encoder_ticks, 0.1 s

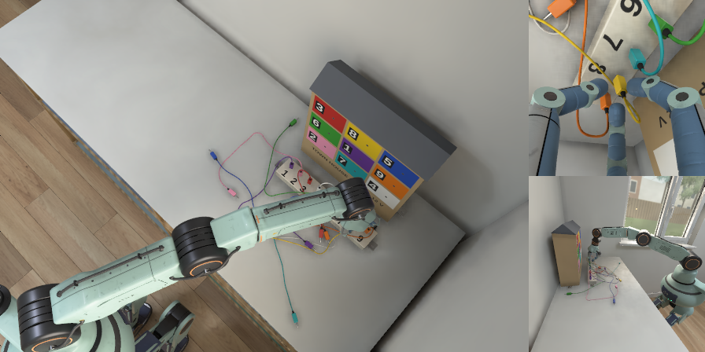R joints 36 58 32 7 67 -27, 598 -432 68, 21 -14 -97, 96 -14 23, 23, tips 0 -19 147, 17 10 147, -16 10 147. Torso joints 166. Base. Camera 143 -432 1284, 31 21 -92, 58 -81 1
2453,2703,2411,2129,2811,1737,23,0,-19,147,17,10,147,-16,10,147,166,0,0,2048

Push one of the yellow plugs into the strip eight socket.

2454,2702,2413,2131,2808,1736,21,0,-16,147,15,8,147,-14,8,147,166,0,0,2048
